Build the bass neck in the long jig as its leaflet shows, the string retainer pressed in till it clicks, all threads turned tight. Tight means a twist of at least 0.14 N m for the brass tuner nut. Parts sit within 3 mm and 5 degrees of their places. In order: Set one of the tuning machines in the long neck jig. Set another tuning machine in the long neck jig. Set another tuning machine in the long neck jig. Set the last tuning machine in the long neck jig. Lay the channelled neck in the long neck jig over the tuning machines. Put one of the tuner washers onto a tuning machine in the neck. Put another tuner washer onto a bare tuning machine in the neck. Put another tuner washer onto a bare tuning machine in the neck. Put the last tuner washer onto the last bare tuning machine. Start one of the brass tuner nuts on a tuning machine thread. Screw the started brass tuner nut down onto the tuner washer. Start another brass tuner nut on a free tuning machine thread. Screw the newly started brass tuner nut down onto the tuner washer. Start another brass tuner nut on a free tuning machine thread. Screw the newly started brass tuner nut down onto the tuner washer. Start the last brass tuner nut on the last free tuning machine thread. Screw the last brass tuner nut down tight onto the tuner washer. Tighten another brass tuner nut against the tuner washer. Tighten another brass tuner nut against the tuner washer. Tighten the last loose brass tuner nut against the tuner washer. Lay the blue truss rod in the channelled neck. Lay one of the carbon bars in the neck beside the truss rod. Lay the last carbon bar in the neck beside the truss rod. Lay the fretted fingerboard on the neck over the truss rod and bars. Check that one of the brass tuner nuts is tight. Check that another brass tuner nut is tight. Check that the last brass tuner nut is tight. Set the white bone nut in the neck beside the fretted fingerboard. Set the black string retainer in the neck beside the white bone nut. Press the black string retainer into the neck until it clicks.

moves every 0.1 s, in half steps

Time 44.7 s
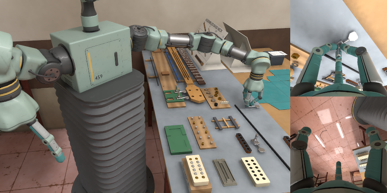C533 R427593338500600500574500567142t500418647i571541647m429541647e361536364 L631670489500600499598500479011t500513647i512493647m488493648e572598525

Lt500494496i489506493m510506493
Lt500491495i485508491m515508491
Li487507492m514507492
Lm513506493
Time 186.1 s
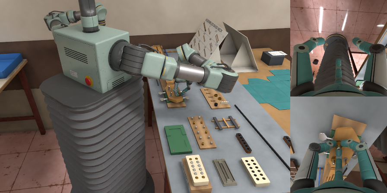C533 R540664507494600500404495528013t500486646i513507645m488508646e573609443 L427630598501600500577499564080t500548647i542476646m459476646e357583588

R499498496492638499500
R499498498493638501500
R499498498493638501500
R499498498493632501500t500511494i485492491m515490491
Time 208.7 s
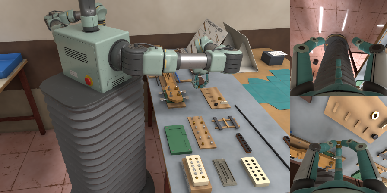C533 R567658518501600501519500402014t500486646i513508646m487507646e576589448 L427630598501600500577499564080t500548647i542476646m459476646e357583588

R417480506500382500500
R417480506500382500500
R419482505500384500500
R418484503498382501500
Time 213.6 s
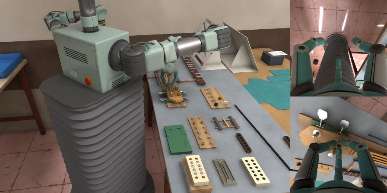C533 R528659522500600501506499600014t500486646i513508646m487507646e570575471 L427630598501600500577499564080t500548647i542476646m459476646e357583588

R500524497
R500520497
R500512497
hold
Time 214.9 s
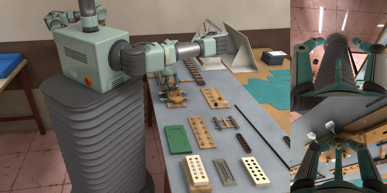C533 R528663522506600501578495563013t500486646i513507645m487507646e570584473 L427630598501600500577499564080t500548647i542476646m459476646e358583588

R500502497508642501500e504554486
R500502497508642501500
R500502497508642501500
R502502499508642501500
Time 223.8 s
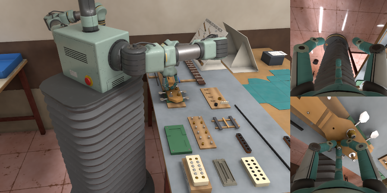C533 R528663522505600500524499403013t500485646i514507646m489507645e570587472 L427630598501600500577499564080t500548647i542476646m459476646e357583588

R500498497508646501500
R500498497508646501500
R500500497508646501500
R500500497508646501500
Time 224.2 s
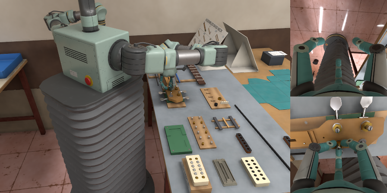C533 R528663522505600501451503413013t500485646i514507645m488507645e570594470 L427630598501600500577499564080t500548647i542476646m459476646e357583588

R500498497508646501500
R500498497508646501500
R500500497508646501500i480491488m517489490
R499500496508644501500
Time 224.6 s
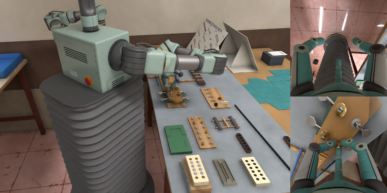C533 R528663523505600501402506481013t500485646i513507645m488507645e569603468 L427630598501600500577499564080t500548647i542476646m459476646e357583588

R499500496508644501500
R499500496508644501500
R500500497508646501500
R500500497507638502500t500512494i486492492m514491492
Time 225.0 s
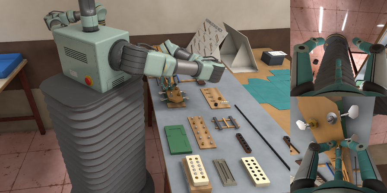C533 R528663522506600501428503570013t500485646i512507645m487507646e567611467 L427630598501600500577499564080t500548647i542476646m459476646e357583588

R500498497506598500500t500504498i495497497m505497497
R500498497503552500500t500499500i501500500m499500500
Rt500498500i502501500m498501500
R500498497t500497500i502501500m498501500
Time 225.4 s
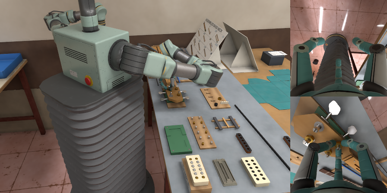C533 R528663522506600501465501594017t500483646i514508645m485508646e566616466 L427630598501600500577499564080t500548647i542476646m459476646e357583588

hold
Ri501501500
hold
R500496497500496500500t500499500m498501500
R500492497500484500500t500498500i502501500
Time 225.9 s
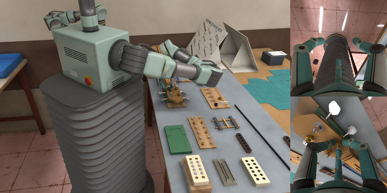C533 R528663522506600501464501593021t500481646i516509645m484509646e566616467 L427630598501600500577499564080t500548647i542476646m459476646e357583588

R500486497500462500500i502501501
R500484497497426500500t500499501m499501501
R500484497494392500500
R499490498492370499500
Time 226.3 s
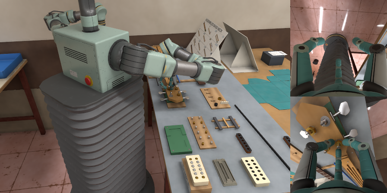C533 R528662522506600501441502581025t500479646i518510646m482510647e568611467 L427630598501600500577499564080t500548647i542476646m459476646e357583588

R499494498492362499500
R499496498493362498500
R500498497493362498500
R500498497493360498500
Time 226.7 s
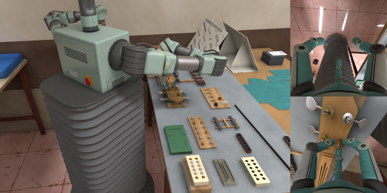C533 R528661523506600501401506513025t500479647i518510646m482510647e570602468 L427630598501600500577499564080t500548647i542476646m459476646e357583588

R500498497492360499500
R500496497492360499500
R500496497492360499500
R500496497493360498500
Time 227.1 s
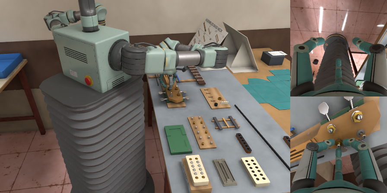C533 R528661522506600501423505436025t500479647i518510646m482510647e570594469 L427630598501600500577499564080t500548647i542476646m459476646e357583588

R500498497493360498500
R500498497493360498500
R500498497492360499500
R500498497492360499500
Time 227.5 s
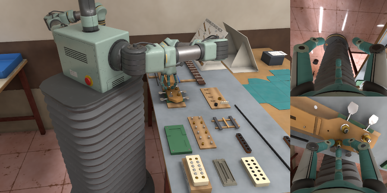C533 R528661522506600501495501400025t500479647i518510646m482510647e570586471 L427630598501600500577499564080t500548647i542476646m459476646e357583588

R500498497492362499500
R500498497493360498500
R500496497493360498500
R500496497493360498500
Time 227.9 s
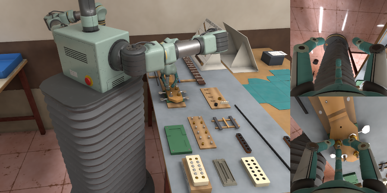C533 R528661522506600501570496429025t500479647i518510646m482510647e569579473 L427630598501600500577499564080t500548647i542476646m459476646e357583588

R500496497492360499500
R500498497492360499500
R500498497492360499500
R500502497493360498500
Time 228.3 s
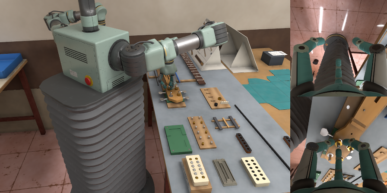C533 R528661522506600501599494514025t500479647i518510646m482510647e568572476 L427630598501600500577499564080t500548647i542476646m459476646e357583588

R500506497493366498500
R500510497494390500500
R499510498494420500500t500505500i497498500m504498500
R500508497497456500500t500506500i496498500m505497500
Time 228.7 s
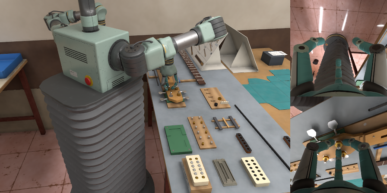C533 R528662522506600501571495570025t500480647i518510646m482510647e566568478 L427630598501600500577499564080t500548647i542476646m459476646e357583588

Ri496498500
Rt500503499i497498499m504498498
Rt500507497i492495496m509495495
Rt500510495i489493494m513493493
Rt500508496i490494495m511493494
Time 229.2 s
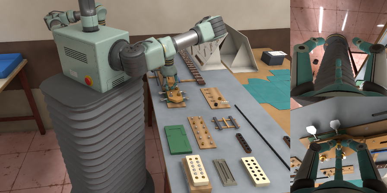C533 R528663522506600501561496579014t500485646i513508646m487508646e566568479 L427630598501600500577499564080t500548647i542476646m459476646e357583588

Ri491495495m510494494
Rm509494495
hold
Rm510494494
Rt500508496
R500496497500502500500
R499498498500514500500i490495495m511493494
R499498498503532500500t500509495i490494494
R499498498506570500500i489494494m512493493
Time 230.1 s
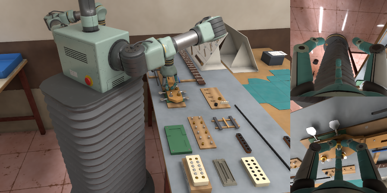C533 R528663522506600500566496575014t500485646i513508646m487508646e566568479 L427630598501600500577499564080t500548647i542476646m459476646e357583588

R500498497508606501500m512492493
R500498497508634501500t500512494i486492492m516490491
R500498497508642501500t500511495i487493493m514491492
R500498497510646502500t500512494i485492491m516490490
